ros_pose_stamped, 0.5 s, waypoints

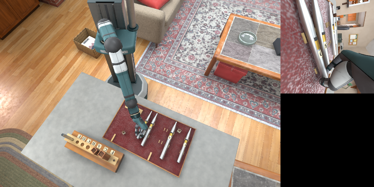R 727 276 27, 63 -25 -74, 44 90 6, 6, tips 14 31 124, 15 61 125, 7 44 67. Base. Camera 975 362 1154, -44 -8 -89, -8 100 -5
pose: {position: {x: 0.7271, y: 0.2755, z: 0.0273}, orientation: {x: 0.220, y: 0.905, z: -0.052, w: 0.360}}
gripper: {position: 0.0063}
thumb: {thumb_x: 0.0143, thumb_y: 0.0312, thumb_z: 0.1238}
index: {index_x: 0.0154, index_y: 0.0612, index_z: 0.1252}
middle: {middle_x: 0.0066, middle_y: 0.0438, middle_z: 0.0667}
base: {forward: 0.0000, left: 0.0000, turn_left: 0.000}

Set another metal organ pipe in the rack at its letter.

pose: {position: {x: 0.7166, y: 0.2792, z: 0.1135}, orientation: {x: 0.199, y: 0.854, z: -0.006, w: 0.481}}
gripper: {position: 0.0000}
thumb: {thumb_x: 0.0157, thumb_y: 0.0364, thumb_z: 0.1227}
index: {index_x: 0.0157, index_y: 0.0567, index_z: 0.1241}
middle: {middle_x: 0.0065, middle_y: 0.0438, middle_z: 0.0665}
